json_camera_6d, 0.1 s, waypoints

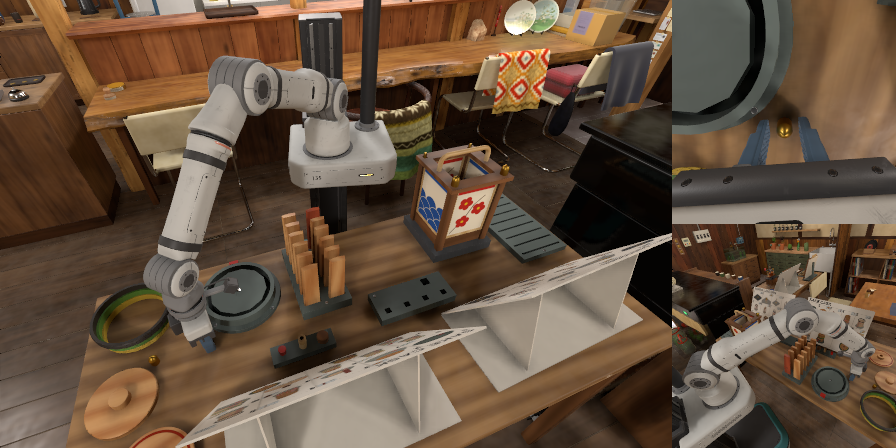R -286 257 735, 2 75 66, 51 56 -65, 33. Base. Camera 693, -2 -74 -67
{"arm": {"position": [-0.286, 0.257, 0.735], "rotation": [0.859, -0.354, 0.370, 0.511, 0.562, -0.651], "gripper": 0.033}, "base": [0.000, 0.000, 0.000]}

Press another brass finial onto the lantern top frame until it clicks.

{"arm": {"position": [-0.286, 0.257, 0.735], "rotation": [0.859, -0.352, 0.372, 0.512, 0.561, -0.651], "gripper": 0.000}, "base": [0.000, 0.000, 0.000]}
